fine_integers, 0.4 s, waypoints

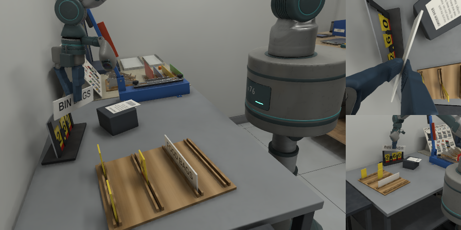R 786 -46 178, 17 4 -98, -86 50 -13, 3. Base. Camera 700 734 437, -25 -87 -43, -95 30 -7
78622,-4627,17831,-14862,25695,-777,343,0,0,0

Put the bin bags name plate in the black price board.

83679,-8516,18404,-19571,22093,-1607,361,-14,1,0
